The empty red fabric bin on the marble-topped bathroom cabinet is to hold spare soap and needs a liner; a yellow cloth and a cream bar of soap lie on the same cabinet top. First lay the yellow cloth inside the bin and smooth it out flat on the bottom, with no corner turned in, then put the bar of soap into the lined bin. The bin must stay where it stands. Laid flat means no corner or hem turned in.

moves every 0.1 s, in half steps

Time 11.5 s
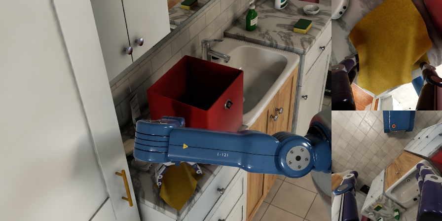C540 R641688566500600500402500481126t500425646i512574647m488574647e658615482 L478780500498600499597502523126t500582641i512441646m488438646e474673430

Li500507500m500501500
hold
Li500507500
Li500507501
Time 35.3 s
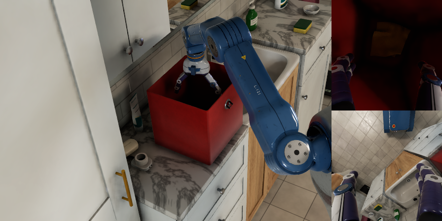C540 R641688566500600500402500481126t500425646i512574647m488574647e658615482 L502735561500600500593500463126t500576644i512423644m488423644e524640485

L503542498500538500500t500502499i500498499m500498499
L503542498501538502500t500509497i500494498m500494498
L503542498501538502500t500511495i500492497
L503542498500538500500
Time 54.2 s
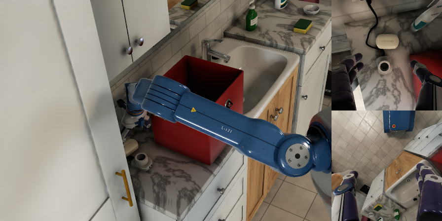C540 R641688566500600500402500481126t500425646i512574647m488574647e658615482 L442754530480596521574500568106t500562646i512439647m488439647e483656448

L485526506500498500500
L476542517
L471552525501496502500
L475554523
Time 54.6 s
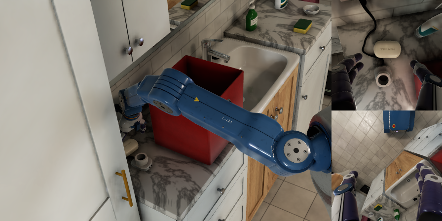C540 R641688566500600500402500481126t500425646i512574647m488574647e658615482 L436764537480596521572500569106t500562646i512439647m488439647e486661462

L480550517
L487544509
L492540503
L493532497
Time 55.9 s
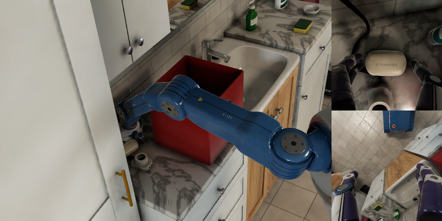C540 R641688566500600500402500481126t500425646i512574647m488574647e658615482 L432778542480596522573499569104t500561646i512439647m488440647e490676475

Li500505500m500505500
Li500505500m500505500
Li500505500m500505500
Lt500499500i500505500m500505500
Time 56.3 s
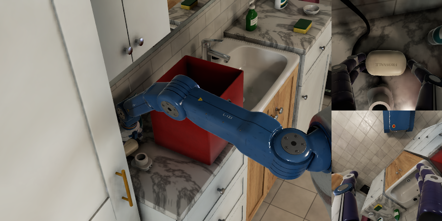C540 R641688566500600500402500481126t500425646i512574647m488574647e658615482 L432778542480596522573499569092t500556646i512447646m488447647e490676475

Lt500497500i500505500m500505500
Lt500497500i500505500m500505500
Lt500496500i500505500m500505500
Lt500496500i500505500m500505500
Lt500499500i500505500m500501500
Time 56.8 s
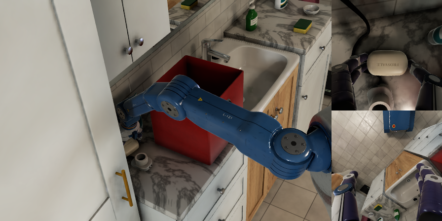C540 R641688566500600500402500481126t500425646i512574647m488574647e658615482 L432778542480596522573499569084t500553646i512453646m488452646e490676475

Lt500498500i500502500m500502500
Lt500491500i500506500m500507500
Lt500484500i500511500m500512500
Lt500483500i500512500m500513500
Lt500482499i500515499m500515499
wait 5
L502492486
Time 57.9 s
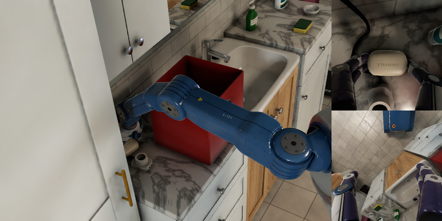C540 R641688566500600500402500481126t500425646i512574647m488574647e658615482 L432778542480596522573499569078t500550646i512455647m488454647e490676475

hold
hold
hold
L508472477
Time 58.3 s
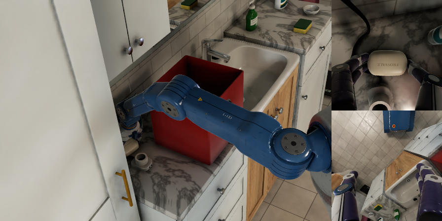C540 R641688566500600500402500481126t500425646i512574647m488574647e658615482 L432778542480596522573499569078t500550646i512455647m488454647e490676475

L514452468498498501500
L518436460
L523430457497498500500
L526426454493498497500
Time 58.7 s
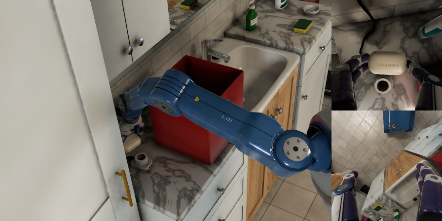C540 R641688566500600500402500481126t500425646i512574647m488574647e658615482 L436765536480596521572500569078t500550646i512455647m488454647e486664465

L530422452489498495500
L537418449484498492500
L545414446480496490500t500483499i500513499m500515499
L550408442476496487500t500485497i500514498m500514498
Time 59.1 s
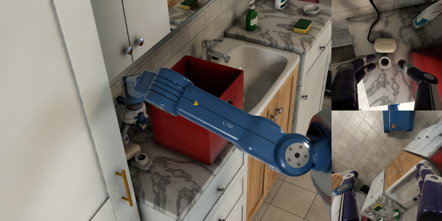C540 R641688566500600500402500481126t500425646i512574647m488574647e658615482 L444748528485598511572503569046t500532645i512469645m488469646e485654452

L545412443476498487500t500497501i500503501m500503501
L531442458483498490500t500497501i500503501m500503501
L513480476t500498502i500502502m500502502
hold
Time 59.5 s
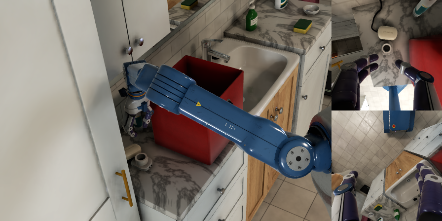C540 R641688566500600500402500481126t500425646i512574647m488574647e658615482 L449739523490599503572506569035t500527645i512475647m488474647e486649448

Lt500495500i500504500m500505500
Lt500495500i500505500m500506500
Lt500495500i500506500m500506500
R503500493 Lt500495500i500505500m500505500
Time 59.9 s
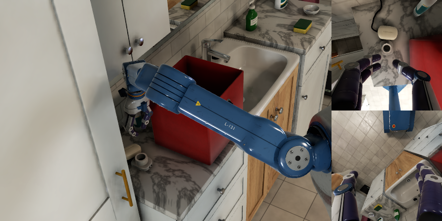C540 R641688566500600500402500481126t500425646i512574647m488574647e658615482 L449739523490599502572506569024t500521646i512480647m488480647e486649448

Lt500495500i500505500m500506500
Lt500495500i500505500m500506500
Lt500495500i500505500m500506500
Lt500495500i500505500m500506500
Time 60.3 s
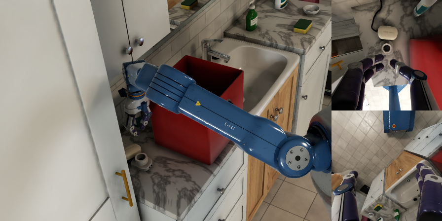C540 R641688566500600500402500481126t500425646i512574647m488574647e658615482 L449739523490600502572506569011t500515646i512486647m488487647e486649448

Lt500495500i500506500m500506500
Lt500495500i500506500m500506500
Lt500495500i500506500m500506500
L499502488t500509500i500491500m500490500
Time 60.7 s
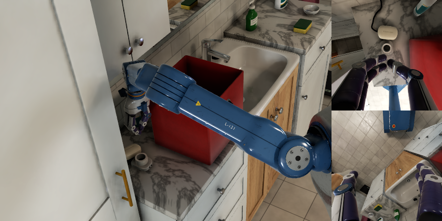C540 R641688566500600500402500481126t500425646i512574647m488574647e658615482 L449739523490600502572506569000t500509646i512492647m488493647e486649448

L492516496498500501500t500522500i500478500m500478500
L487530502500502503500t500532500i500474500m500468500
L484540509500504503500t500537500i500467501m500463500
L481544511500504503500t500533499i500463499m500463499
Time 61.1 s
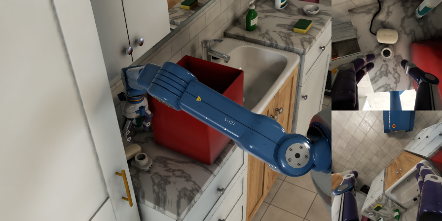C540 R641688566500600500402500481126t500425646i512574647m488574647e658615482 L446747526489599502573507568071t500546647i512460648m488457648e487652455

L481546511500502503500t500523499i500472499
L481546511501502504500t500512499
L481546511501504504500
L481542508500504503500t500502500
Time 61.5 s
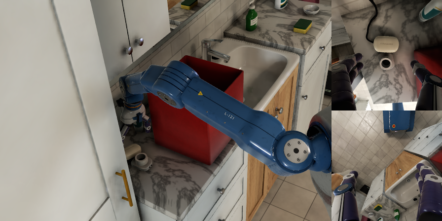C540 R641688566500600500402500481126t500425646i512574647m488574647e658615482 L441757531487599501575509565108t500563645i512438647m488438647e489658465

L486534505500502503500
L491522501
L495508493500500503500
L502498489
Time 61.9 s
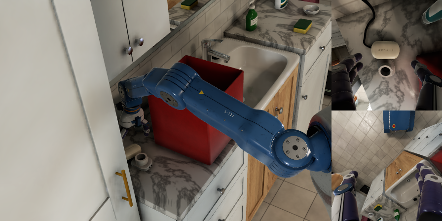C540 R641688566500600500402500481126t500425646i512574647m488574647e658615482 L439762534486599501576510564109t500564646i512438647m488438647e491664471

hold
hold
L490514490501498502500
L481536494
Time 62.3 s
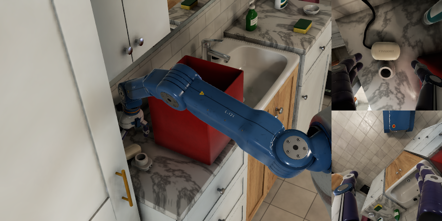C540 R641688566500600500402500481126t500425646i512574647m488574647e658615482 L438765534486599502576510565109t500564646i512438647m488438647e490665472

L482548496
L487550495
L493544490
L498532487
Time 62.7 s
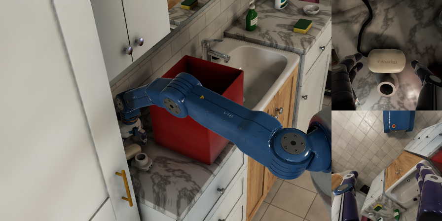C540 R641688566500600500402500481126t500425646i512574647m488574647e658615482 L435776535486599502576509565109t500564646i512438647m488438647e492676477

L500512486
L502500486
hold
hold
Lt500493500i500504500m500505500
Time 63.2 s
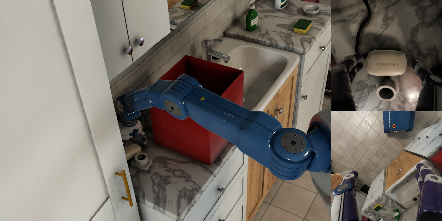C540 R641688566500600500402500481126t500425646i512574647m488574647e658615482 L435778535486599502576509564109t500564646i512438647m488438647e492678478

hold
Lt500495500i500504500m500505500
Lt500498500i500504500m500505500
Li500504500m500505500
Lt500498500i500505500m500505500
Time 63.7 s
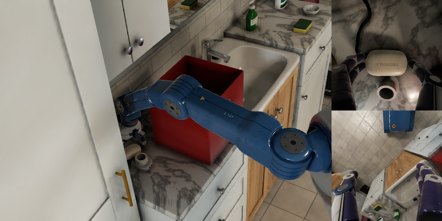C540 R641688566500600500402500481126t500425646i512574647m488574647e658615482 L435777535486599502576509564096t500557646i512444647m488445646e492678478

Lt500497500i500505500m500505500
Lt500497500i500505500m500505500
Lt500497500i500505500m500505500
Lt500497500i500505500m500505500
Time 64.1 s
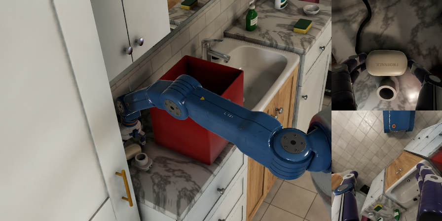C540 R641688566500600500402500481126t500425646i512574647m488574647e658615482 L435777535486599502576509565087t500554646i512450647m488451646e492678478

Lt500496500i500505500m500505500
Lt500496500i500505500m500501500
Lt500499500i500501500m500501500
Lt500491500i500506500m500507500
Lt500482500i500513500m500515500
Lt500475499i500518499m500519499
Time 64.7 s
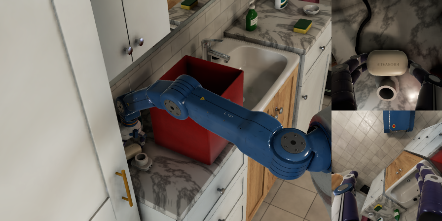C540 R641688566500600500402500481126t500425646i512574647m488574647e658615482 L435778535486599502576509565080t500551645i512453647m488454646e492678478

Lt500477498
Lt500475497i500520498m500520498
hold
Lm500520498
hold
L502490486501498502500
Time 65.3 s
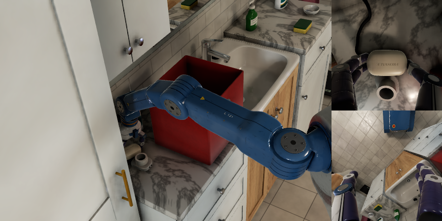C540 R641688566500600500402500481126t500425646i512574647m488574647e658615482 L435778535486599502576509565077t500549645i512454647m488455647e492678478

L503474480506498505500
L505454477510500507500
L509438474513500508500
L514432471512500506500
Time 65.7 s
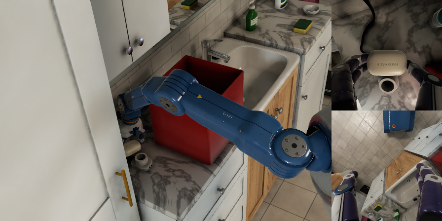C540 R641688566500600500402500481126t500425646i512574647m488574647e658615482 L435770534482598509576507565077t500549645i512454647m488455647e488667470

L522428465504498502500
L530426459495498496500
L541418454486498490500
L546414448482498488500
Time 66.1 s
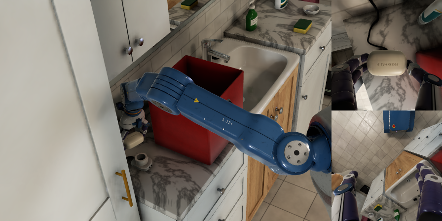C540 R641688566500600500402500481126t500425646i512574647m488574647e658615482 L441755528484598509576506565077t500549645i512455647m488455647e486656457

L551410444479498488500
L551410444478496486500
L549408445478496486500
L551410447478498486500
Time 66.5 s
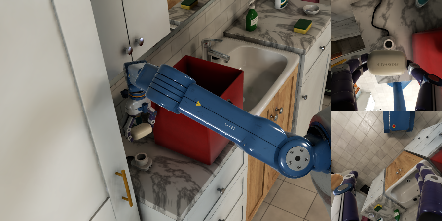C540 R641688566500600500402500481126t500425646i512574647m488574647e658615482 L451737519492600496576509565077t500549645i512455647m488455647e487648447

L551412447478498486500
L552410446478498486500
L553408447478498486500
L556410455478498486500
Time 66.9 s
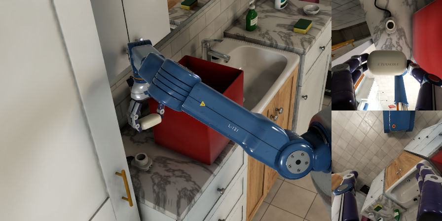C540 R641688566500600500402500481126t500425646i512574647m488574647e658615482 L462719510499598482576512564077t500549645i512455647m488455647e490641441

L564414476484498487500
L570422505490498490500
L572440535499498496500
L571460562506498498500
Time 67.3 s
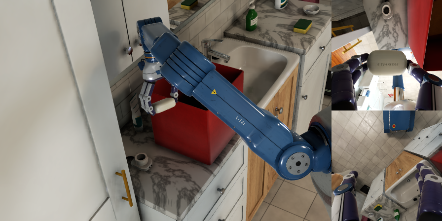C540 R641688566500600500402500481126t500425646i512574647m488574647e658615482 L475703511504597476576513564077t500549645i512455647m488455647e499631444

L566478578513500501500
L559490586517502503500
L554494587518500504500
L555496588519500506500
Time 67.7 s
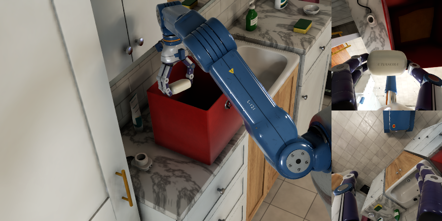C540 R641688566500600500402500481126t500425646i512574647m488574647e658615482 L487700529501599485576509565077t500549645i512455647m488455647e512626457

L558494591519500506500
L559496590521500505500
L558500589521502505500
L553508585521500505500
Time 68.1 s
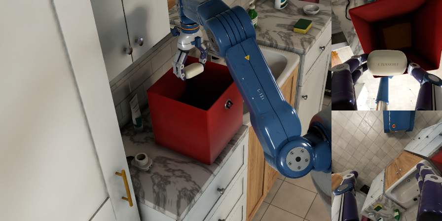C540 R641688566500600500402500481126t500425646i512574647m488574647e658615482 L499700549496600499576504565077t500549645i512455647m488455647e525625468

L540534567519496506500
L525562546517494507500
L512564523513494505500
L504548509510496503500
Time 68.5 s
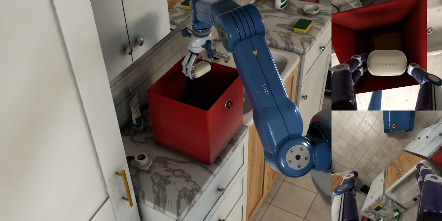C540 R641688566500600500402500481126t500425646i512574647m488574647e658615482 L504710561491599509573500568077t500549645i512455647m488455647e530627475

L503522500
hold
L504498495502500499500
hold
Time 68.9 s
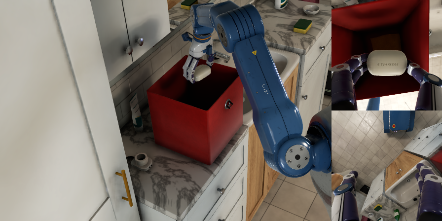C540 R641688566500600500402500481126t500425646i512574647m488574647e658615482 L505713562491599512573499569077t500549645i512455647m488455647e530628475

L501502494
L498522494
L497548495
L496576498503500500500
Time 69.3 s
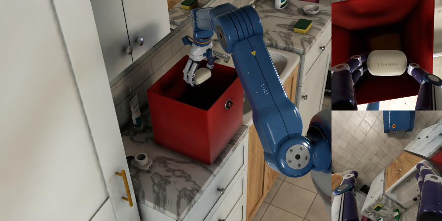C540 R641688566500600500402500481126t500425646i512574647m488574647e658615482 L505718562491599512573498569077t500549645i512455647m488455647e529629476

L494598499
L494606499503498500500
L494608499
L496608498504500502500
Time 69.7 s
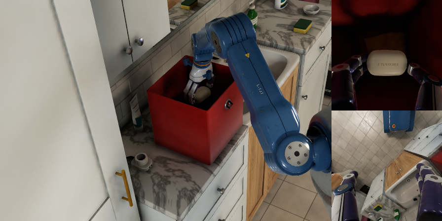C540 R641688566500600500402500481126t500425646i512574647m488574647e658615482 L503741563491599513572497569077t500549645i512455647m488455647e526638484

L495606496
L495594496
L495584496503500500500
L496574498
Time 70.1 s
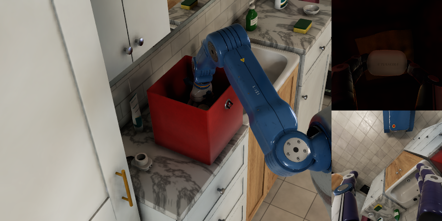C540 R641688566500600500402500481126t500425646i512574647m488574647e658615482 L502762564491599514573497569077t500549645i512455647m488455647e524649492

L495566496
L498552497
L499540496
L499520496
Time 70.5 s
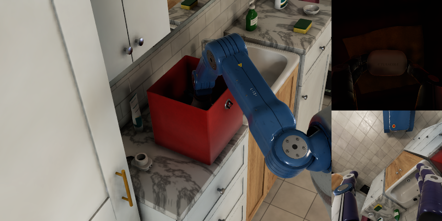C540 R641688566500600500402500481126t500425646i512574647m488574647e658615482 L502775564491598515573496569077t500549645i512455647m488455647e524658496

L498504494
hold
hold
hold
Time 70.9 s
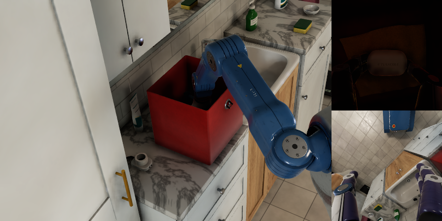C540 R641688566500600500402500481126t500425646i512574647m488574647e658615482 L502776564491598515573496568077t500549645i512455647m488455647e524659496

L499500496
L499504496
L500506493
L500506493
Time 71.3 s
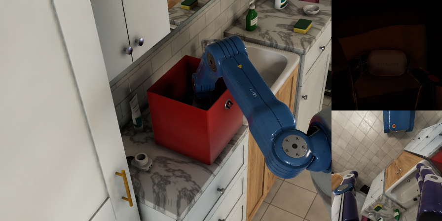C540 R641688566500600500402500481126t500425646i512574647m488574647e658615482 L502777564491598515573496568077t500549645i512455647m488455647e524659497

R501500494 L500496493
R501500494
hold
hold
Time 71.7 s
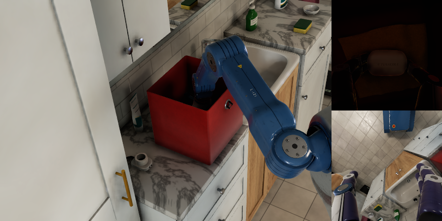C540 R641689566500600500402500481126t500425646i512574647m488574647e658615482 L502777564491598515573496568077t500549645i512455647m488455647e524659497

hold
hold
Lt500475497i500520498m500521498
Lt500481499i500515499m500515499
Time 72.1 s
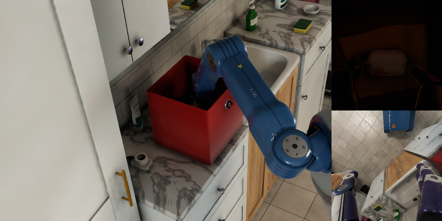C540 R641689566500600500402500481126t500425646i512574647m488574647e658615482 L502777564491598515573496568077t500549645i512455647m488455647e524659497

Lt500497501i500500501m500500501
Lt500511501i500486501m500485501
Lt500514500i500482500m500482500
L498498494t500516499i500484499m500481499
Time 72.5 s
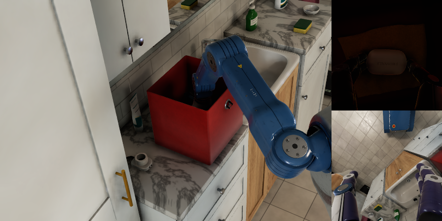C540 R641688566500600500402500481126t500425646i512574647m488574647e658615482 L502776564491598515573496568096t500557647i512443648m488444648e524659497

Lt500509499i500492499m500488498
Li500498499m500497499
Lt500500499m500502500
Lt500499500
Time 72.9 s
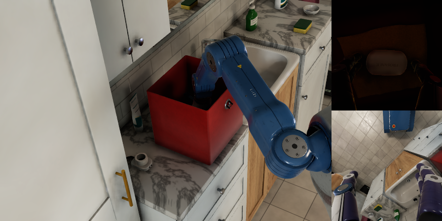C540 R641689566500600500402500481126t500425646i512574647m488574647e658615482 L502777564491598515573496568113t500565646i512436647m488435647e524659497

hold
hold
hold
hold
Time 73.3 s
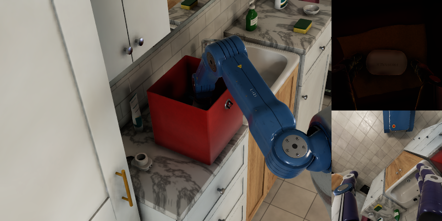C540 R641689566500600500402500481126t500425646i512574647m488574647e658615482 L502777564491598515573496568111t500565646i512436647m488436647e524659497

L500474493
L501446492
L503418490500498503500
L505398489
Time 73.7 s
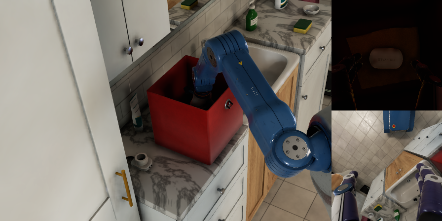C540 R641689566500600500402500481126t500425646i512574647m488574647e658615482 L502767564490598515573496569111t500565646i512436647m488436647e524652493

L505390489498500501500
L505386489497500500500
L504388488
L504386488496498498500
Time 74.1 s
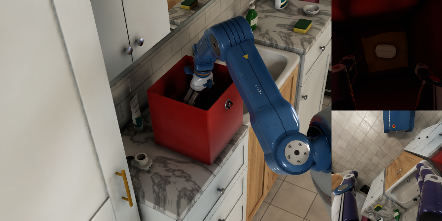C540 R641689566500600500402500481126t500425646i512574647m488574647e658615482 L503743562490598515573497569111t500565646i512436647m488436647e526638484

L504388488
L504388488496500501500
L505390487494500499500
L507390485493500497500
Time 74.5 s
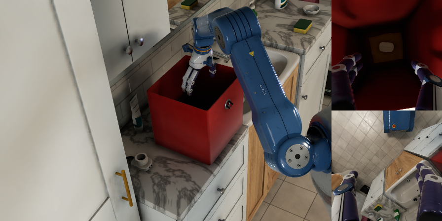C540 R641688566500600500402500481126t500425646i512574647m488574647e658615482 L504720561491599512572498569111t500565646i512436647m488436647e529629476

L508392484492500496500
L510402483492500496500
L508426484492500496500
L505450487493500497500
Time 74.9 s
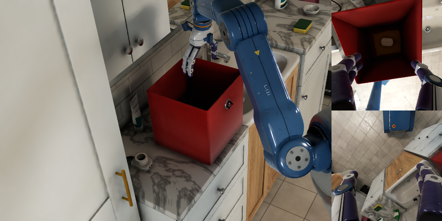C540 R641688566500600500402500481126t500425646i512574647m488574647e658615482 L506700558494600507573500569111t500565646i512436647m488436647e531625472

L501476492
L501490494
hold
hold
